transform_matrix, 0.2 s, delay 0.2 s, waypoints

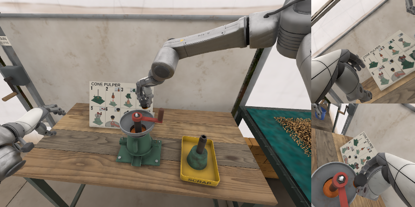R 661 -44 1173, 0 -1 -100, 88 47 0, 33, tips 15 27 134, 26 77 135, 7 76 135, -11 71 132. L 636 334 1122, 54 -15 -83, -80 21 -56, 69, tips 12 -8 134, 25 -94 135, 6 -94 135, -11 -94 131. Base. Head -9 36. Camera 143 -12 1537, 80 -12 -58, -15 -99 0
right matrix: -0.471 0.882 0.002 0.661 0.882 0.471 -0.006 -0.044 -0.006 -0.001 -1.000 1.173; gripper: 0.033; thumb: 0.015 0.027 0.134; index: 0.026 0.077 0.135; middle: 0.007 0.076 0.135; ring: -0.011 0.071 0.132
left matrix: -0.259 -0.801 0.539 0.636 -0.966 0.213 -0.147 0.334 0.003 -0.559 -0.829 1.122; gripper: 0.069; thumb: 0.012 -0.008 0.134; index: 0.025 -0.094 0.135; middle: 0.006 -0.094 0.135; ring: -0.011 -0.094 0.131
base: 0.000 0.000 0.000
head: -0.152 0.620

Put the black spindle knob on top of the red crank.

right matrix: -0.606 0.795 -0.005 0.629 0.795 0.606 -0.002 0.002 0.002 -0.005 -1.000 1.175; gripper: 0.018; thumb: 0.016 0.055 0.125; index: 0.023 0.057 0.130; middle: 0.006 0.066 0.132
left matrix: -0.266 -0.799 0.539 0.635 -0.964 0.217 -0.154 0.335 0.006 -0.560 -0.828 1.122; thumb: 0.011 -0.008 0.134
head: -0.157 0.620
